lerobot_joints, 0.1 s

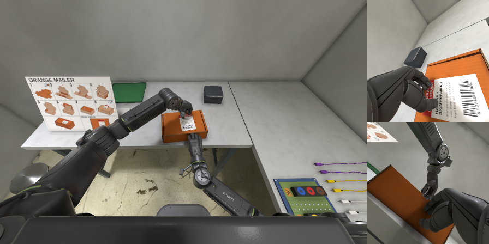R joints -4 21 -49 109 -78 -45 88, 449 -35 893, 78 10 -61, 61 8 79, 18, tips 12 24 105, 17 54 106, 3 54 105, -10 55 102, -23 57 92. L joints 55 18 -62 81 49 -61 9, 582 -16 937, 1 -1 -100, -71 70 -1, 29, tips 13 -19 104, 18 -60 105, 3 -61 105, -10 -60 102, -24 -61 92. Torso joints 786. Base. Head 0 52. Camera 127 0 1450, 62 0 -78, 0 -100 0
{"right_j1.pos": -3.9, "right_j2.pos": 20.8, "right_j3.pos": -49.3, "right_j4.pos": 109.3, "right_j5.pos": -77.8, "right_j6.pos": -44.6, "right_j7.pos": 88.1, "right_grip.pos": 22, "right_thumb_x.pos": 12.4, "right_thumb_y.pos": 23.9, "right_thumb_z.pos": 104.7, "right_index_x.pos": 17.1, "right_index_y.pos": 54.4, "right_index_z.pos": 105.7, "right_middle_x.pos": 3.2, "right_middle_y.pos": 53.6, "right_middle_z.pos": 104.7, "right_ring_x.pos": -10.4, "right_ring_y.pos": 54.8, "right_ring_z.pos": 102.1, "right_little_x.pos": -23.3, "right_little_y.pos": 56.6, "right_little_z.pos": 91.8, "left_j1.pos": 55.4, "left_j2.pos": 17.8, "left_j3.pos": -62.2, "left_j4.pos": 81.5, "left_j5.pos": 49.3, "left_j6.pos": -61.1, "left_j7.pos": 9.0, "left_grip.pos": 35, "left_thumb_x.pos": 12.6, "left_thumb_y.pos": -19.3, "left_thumb_z.pos": 104.5, "left_index_x.pos": 17.8, "left_index_y.pos": -60.1, "left_index_z.pos": 104.9, "left_middle_x.pos": 3.5, "left_middle_y.pos": -60.8, "left_middle_z.pos": 105.1, "left_ring_x.pos": -10.1, "left_ring_y.pos": -59.6, "left_ring_z.pos": 102.3, "left_little_x.pos": -23.5, "left_little_y.pos": -61.4, "left_little_z.pos": 91.9, "t1.pos": 786.2, "forward.pos": 0.0, "left.pos": 0.0, "turn_left.pos": 0.0, "pan.pos": 0.0, "tilt.pos": 51.6}

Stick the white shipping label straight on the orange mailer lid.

{"right_j1.pos": -3.7, "right_j2.pos": 20.8, "right_j3.pos": -49.1, "right_j4.pos": 109.0, "right_j5.pos": -77.3, "right_j6.pos": -44.4, "right_j7.pos": 87.9, "right_grip.pos": 22, "right_thumb_x.pos": 12.3, "right_thumb_y.pos": 24.6, "right_thumb_z.pos": 104.5, "right_index_x.pos": 17.1, "right_index_y.pos": 54.4, "right_index_z.pos": 105.7, "right_middle_x.pos": 3.2, "right_middle_y.pos": 54.7, "right_middle_z.pos": 105.1, "right_ring_x.pos": -10.4, "right_ring_y.pos": 54.8, "right_ring_z.pos": 102.1, "right_little_x.pos": -23.3, "right_little_y.pos": 56.0, "right_little_z.pos": 91.8, "left_j1.pos": 53.8, "left_j2.pos": 18.8, "left_j3.pos": -62.8, "left_j4.pos": 85.4, "left_j5.pos": 47.6, "left_j6.pos": -62.3, "left_j7.pos": 11.8, "left_grip.pos": 38, "left_thumb_x.pos": 12.6, "left_thumb_y.pos": -19.7, "left_thumb_z.pos": 104.5, "left_index_x.pos": 17.8, "left_index_y.pos": -60.2, "left_index_z.pos": 104.9, "left_middle_x.pos": 2.8, "left_middle_y.pos": -63.8, "left_middle_z.pos": 107.0, "left_ring_x.pos": -10.1, "left_ring_y.pos": -59.6, "left_ring_z.pos": 102.2, "left_little_x.pos": -23.5, "left_little_y.pos": -61.6, "left_little_z.pos": 91.9, "t1.pos": 785.8, "forward.pos": 0.1, "left.pos": -0.1, "turn_left.pos": 0.0, "pan.pos": 0.0, "tilt.pos": 51.5}
